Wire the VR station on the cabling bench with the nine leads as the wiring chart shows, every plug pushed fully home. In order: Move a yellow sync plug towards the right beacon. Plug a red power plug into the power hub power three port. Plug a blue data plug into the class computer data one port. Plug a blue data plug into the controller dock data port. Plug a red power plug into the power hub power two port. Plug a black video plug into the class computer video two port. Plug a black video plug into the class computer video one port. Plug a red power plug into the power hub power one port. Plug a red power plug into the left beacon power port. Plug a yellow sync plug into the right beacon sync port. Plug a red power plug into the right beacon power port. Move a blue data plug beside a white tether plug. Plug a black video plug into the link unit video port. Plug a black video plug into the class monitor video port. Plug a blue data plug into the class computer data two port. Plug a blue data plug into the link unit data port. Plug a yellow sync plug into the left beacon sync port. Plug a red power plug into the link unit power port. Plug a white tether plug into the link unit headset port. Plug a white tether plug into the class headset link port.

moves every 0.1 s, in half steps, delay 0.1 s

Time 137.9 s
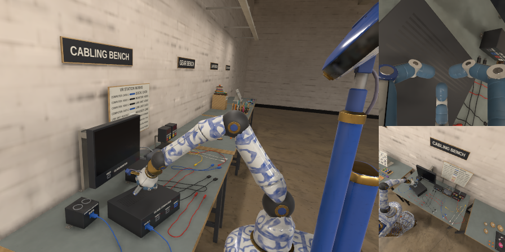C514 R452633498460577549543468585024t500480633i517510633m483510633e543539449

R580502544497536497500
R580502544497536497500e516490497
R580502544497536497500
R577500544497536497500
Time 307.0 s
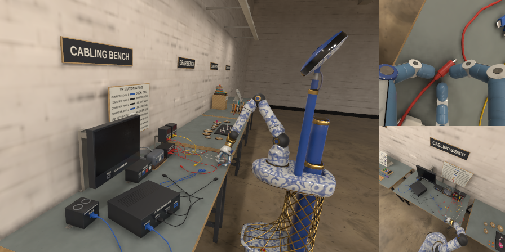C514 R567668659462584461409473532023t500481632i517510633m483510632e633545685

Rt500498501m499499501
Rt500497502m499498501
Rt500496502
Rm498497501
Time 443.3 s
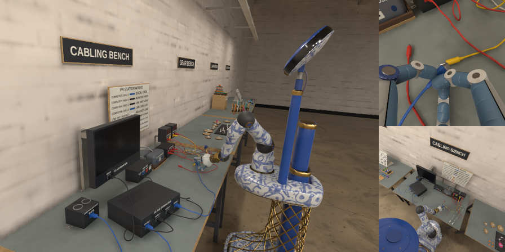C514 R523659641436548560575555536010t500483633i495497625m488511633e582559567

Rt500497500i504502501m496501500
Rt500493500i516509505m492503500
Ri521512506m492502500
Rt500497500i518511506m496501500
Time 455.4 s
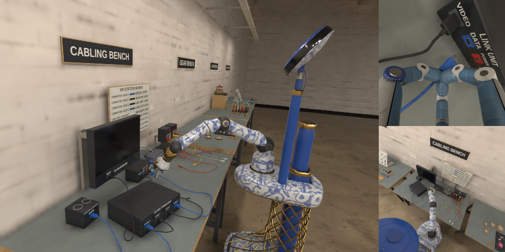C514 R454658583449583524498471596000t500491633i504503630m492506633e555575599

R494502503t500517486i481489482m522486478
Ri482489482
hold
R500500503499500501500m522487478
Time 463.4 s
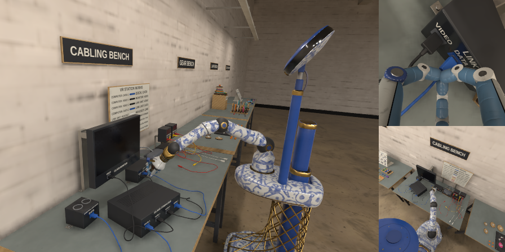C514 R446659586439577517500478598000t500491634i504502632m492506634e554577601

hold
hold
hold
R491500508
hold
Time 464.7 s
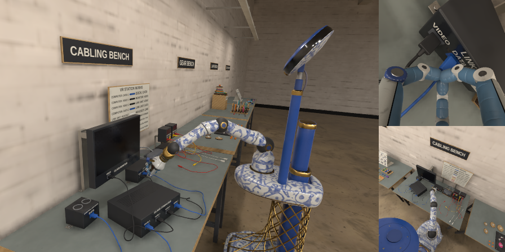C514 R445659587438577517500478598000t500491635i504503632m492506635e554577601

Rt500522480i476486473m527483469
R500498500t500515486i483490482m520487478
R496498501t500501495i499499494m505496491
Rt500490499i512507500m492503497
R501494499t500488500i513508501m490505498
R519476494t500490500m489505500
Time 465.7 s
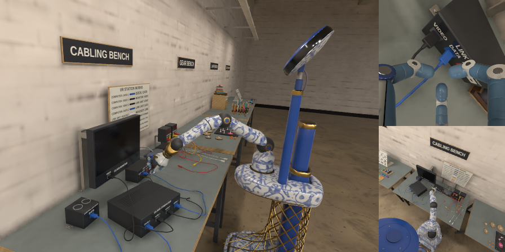C514 R451650585438577517500478598025t500479632i517510632m482510632e559567601

R562418476
R558428480e553440496
R549438483
R536452486
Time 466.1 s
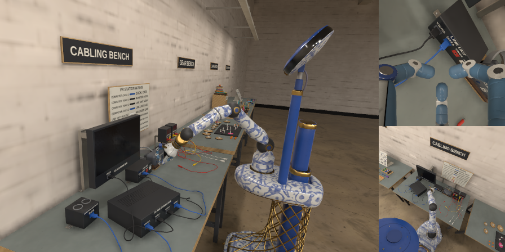C514 R466631580438576517500478598024t500480632i517510632m483510633e573549601

R525466491500502497500
R513482494
hold
hold
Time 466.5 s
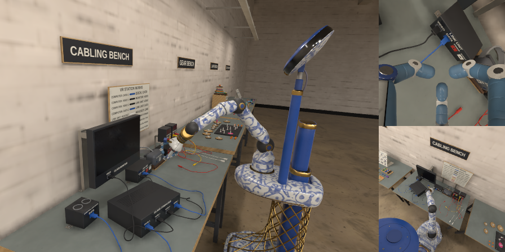C514 R470625578439577518500478598024t500480632i517510632m483510633e576546601

hold
R499498501
R490492509503496506500
R476480521505490512500
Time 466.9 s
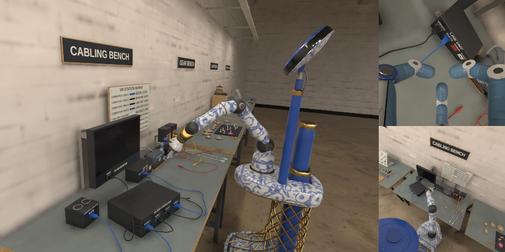C514 R470624578438577518500478597024t500480632i517510632m483510633e576546601

R464464532510482518500
R455452543516474524500e508488530
R452442548520466528500e512486540
R456436550523456528500e518484541
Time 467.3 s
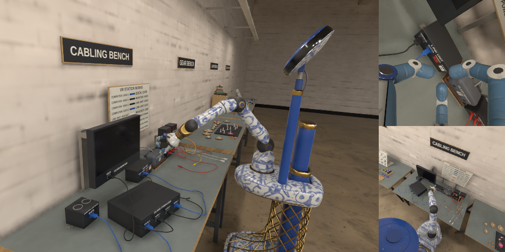C514 R461615586425565513489468594024t500480632i517510632m483510633e577544605

R469438546528448526500e523480541
R486446550533442522500e527480545
R503470572535440515500
R524502610531442502500e525488558
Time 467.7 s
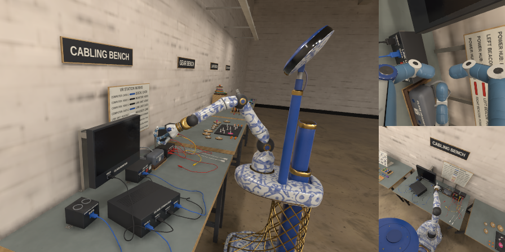C514 R455603596414550493462444574024t500480632i517510632m483510633e582541615

R549528639526448490500
R582548652524452479500
R611556648518456473500
R636558639513460467500
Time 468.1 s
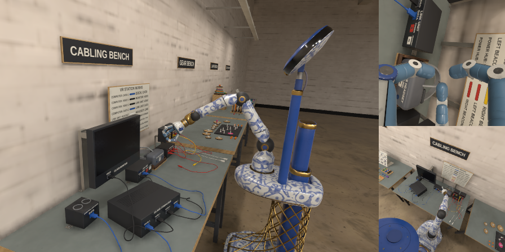C514 R468610625425560473434437542024t500480632i517510632m483510633e588538627

R650556626508464461500
R657546609504470459500
R651536590498476462500
R634524568495482467500
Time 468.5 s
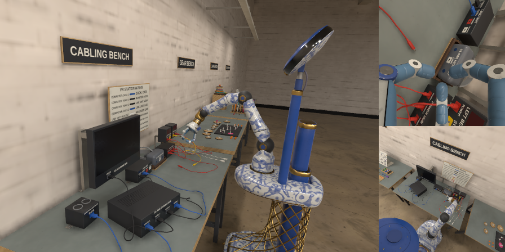C514 R501621651451578461413455520024t500480632i517510632m483510633e594537637

R608516548494486473500
R576508531495492480500
R539504516496496487500
R512502505
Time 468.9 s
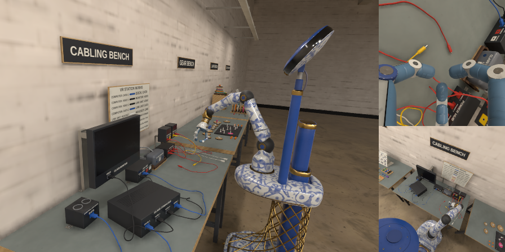C514 R523624661468583455405471514024t500480632i517510632m483510633e598537641

hold
hold
R501520501
R501544501
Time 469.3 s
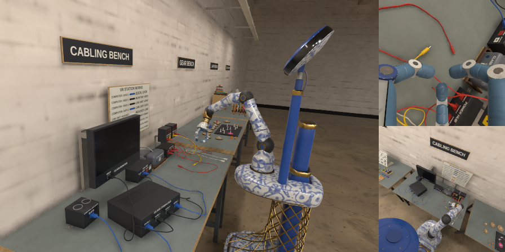C514 R523625661470584454405473513024t500480632i517510632m483510633e598537641

R503562503
R504572504
R503578503
R501578504
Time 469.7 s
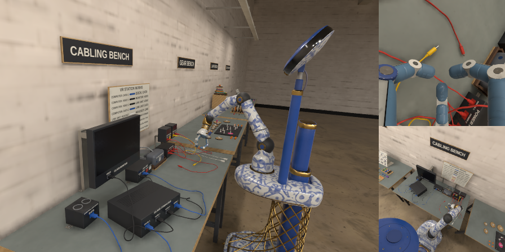C514 R524640662470583454405473513024t500480632i517510632m483510633e594541645

R501570501
R499560499
R497544494503500500500
R496530493
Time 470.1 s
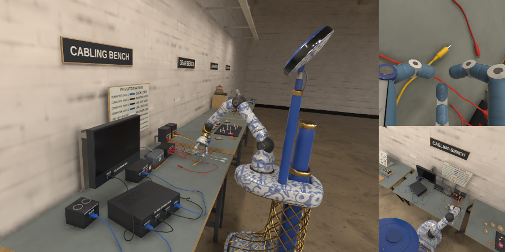C514 R524655662470584454405473513024t500480632i517510632m483510633e589547651

R497514494
hold
hold
R495510491
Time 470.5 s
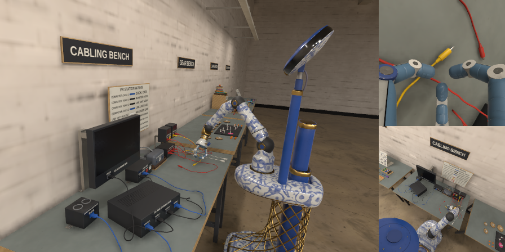C514 R523657661470584455405473513024t500480632i517510632m483510633e587548652

R488522481
R486528475500498500500
R486530475
R492528483
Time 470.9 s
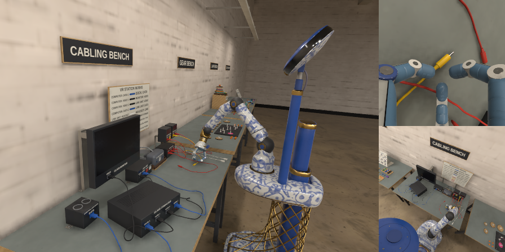C514 R521662657470584454404473512024t500480632i517510632m483510633e585550652

R497522494
R500518500
R500518500
R500514500
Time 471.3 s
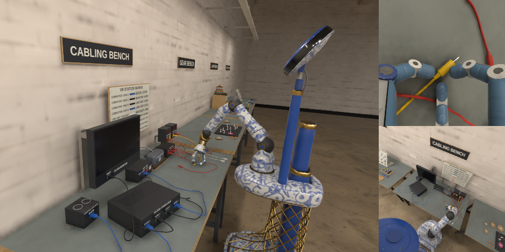C514 R520667655470584454405473512024t500480632i517510632m483510633e583553653

R501510501
R500510500t500499501m500499500
hold
Rt500498502
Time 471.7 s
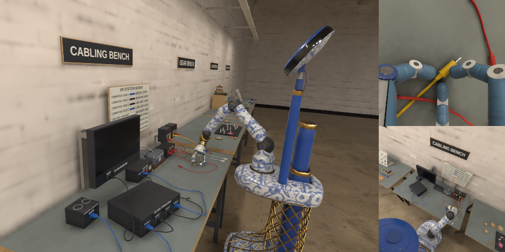C514 R520668655471584455404473512023t500482631i517510632m483511632e582553653

Rm499498500
Rt500501501i498499500m501497500
R499506501t500504501i496497500m503496500
R497502500
R497502500t500504500i496497500m503497500
Rt500504500i496498500m504497500
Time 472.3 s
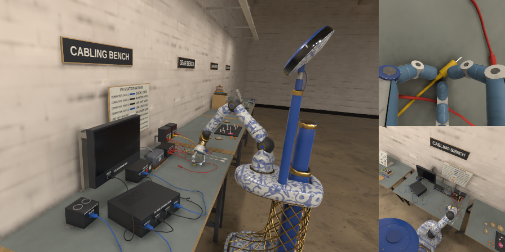C514 R520668655471584455404474512017t500485632i514508632m486509632e582553653

Rt500504500i496498500
Rt500504500i500501500m504497500
Rt500504500i501501500m504498500
R500500500t500499500m504498500
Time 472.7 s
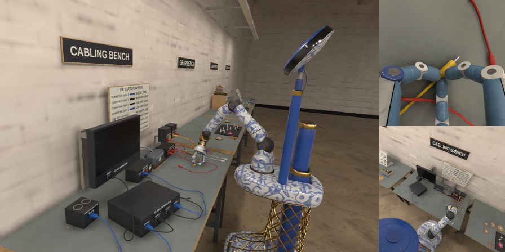C514 R520668655470584455405473512009t500489633i512507633m490506632e582553654

R500494500t500501499i499499499m501499499
R500486500t500503498i495497498m503497497
R500478500m503498497
R500474500
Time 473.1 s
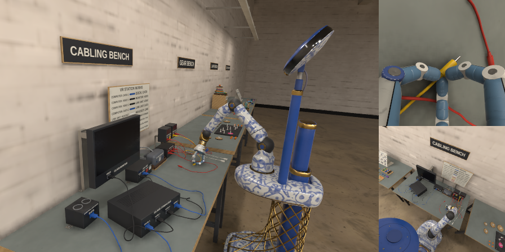C514 R520666655470584455405473512006t500490633i510506631m491506633e583552653

R500474500t500504498i497498499m504497497
R500476500t500504497i497498498m505496496
R500486500
Rt500505497
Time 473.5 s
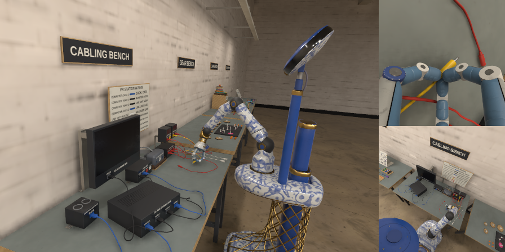C514 R520661655470584455405473512004t500490633i508505631m491506633e585550651

hold
hold
hold
Rt500503498i500500501m504496497
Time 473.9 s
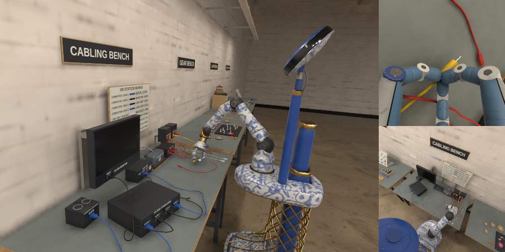C514 R520661655470584455405473512002t500491632i507504629m492506633e585549651

hold
R501486499500502500500t500508495i494496497m510492492
R504466499499506501500t500511492i490494493m514490488
R514454501499516501500t500512492i490494492m515490487
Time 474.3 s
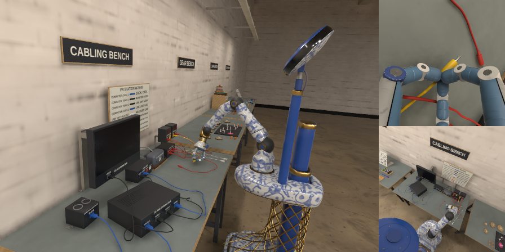C514 R520660655470584455405473513002t500491633i506504629m492506633e586549650

R530452503499528501500t500513491i490494492m516489486
R525452510499536501500i489493491m516489485
R505452520497538503500t500513490i488493490m517488484
R484454527497536503500t500514489i487492489m518487483
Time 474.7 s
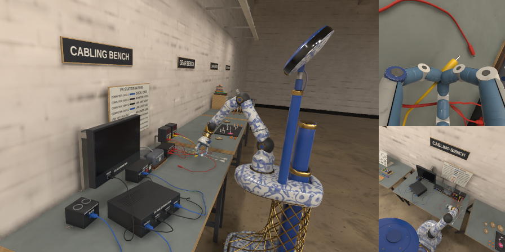C514 R524649656460583461409471531000t500492633i505504630m493507633e595540645

R474458531499536501500
R469460531499536501500t500515488i486492487m519487481
R464462529498536504500t500516488i486491487m520486481
R464464529498538504500t500516487i485491486m520486480
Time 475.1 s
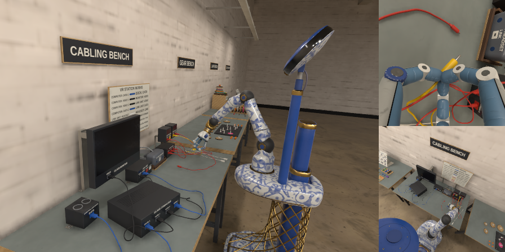C514 R518639664449582474424471558000t500492633i505504630m493507633e599536640

R464466529500538503500t500517487m521485479
R460468528500536503500t500517486i484490485m521485478
R456470529501538504500t500518485i483490484m522485477
R453476526501538504500i482489483m523484476
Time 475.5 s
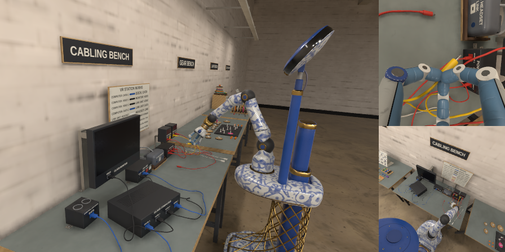C514 R509631671442580489444470577000t500492633i505504630m493507634e598535636

R451480523501536504500t500519484i482489482m523484475
R448484525501536504500i481488481m524483474
R446488524503538503500t500520483i481488480m524483473
R449496519503536503500t500520482i480488479m525483472
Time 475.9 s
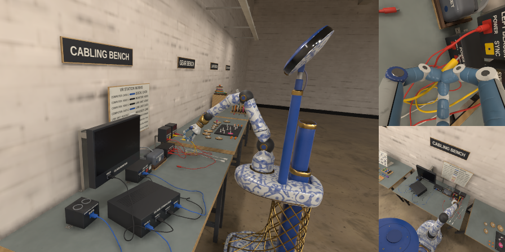C514 R499628676439579503465469589000t500492633i505504630m493507634e595536634

R454502515503532503500
R461506513501522501500t500521481i479487478m526482470
R468508510501512501500i479487477m526482469
R480506507501506501500i480487479m525482471
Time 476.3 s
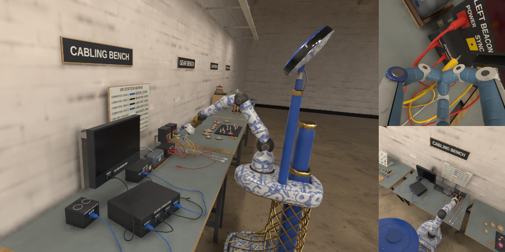C514 R488628680440578518487469594000t500492634i505504630m493507634e584541628

Rt500518485i483489483m522484476
hold
hold
R499500501500502500500
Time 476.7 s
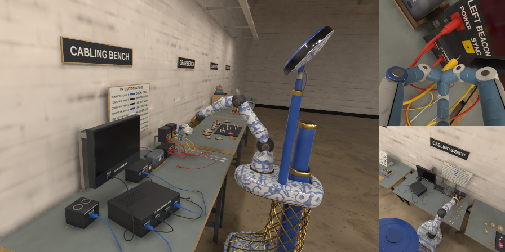C514 R486628681440578519489468594000t500492634i505504630m493507634e583541628

R493502504496506498500
R488502505492508494500
R486502505490508492500
R486502505490510492500
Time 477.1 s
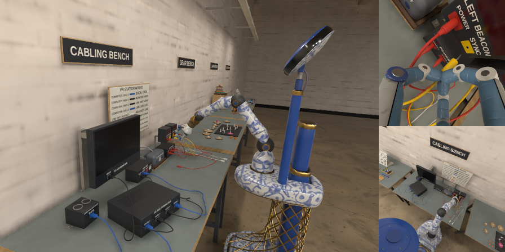C514 R485629682443580519492471595000t500492634i505504630m493507634e581543627

R486500505
R487500504499502499500
R494500503
hold
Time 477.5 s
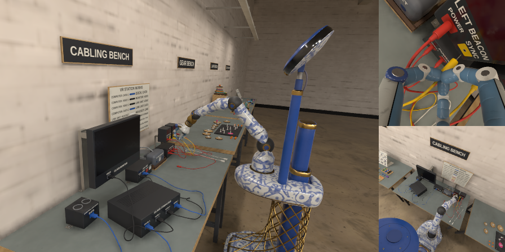C514 R482629683447583518495476597000t500492634i505504630m493507634e576546627

hold
hold
R494498503
R489496502
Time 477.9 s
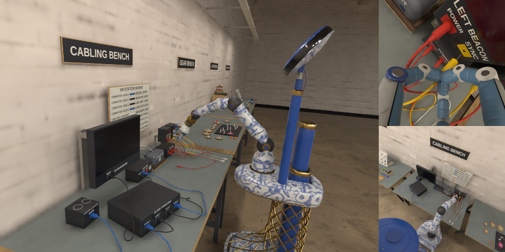C514 R482629683446582518495476597000t500492634i505504630m493507634e576547627

R487498504
R488500505
R488500505
R491498502
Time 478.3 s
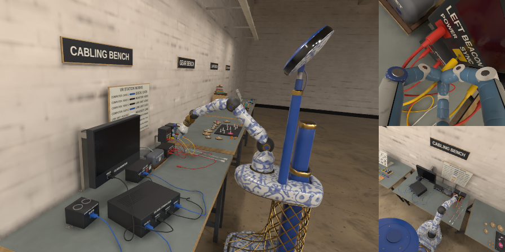C514 R479629684447583518495476597000t500492634i505504630m493507634e574548627

R493498501t500520483i481488480m524483473
Rt500522480i479487477m526482469
Rt500524478i477486473m528481465
hold
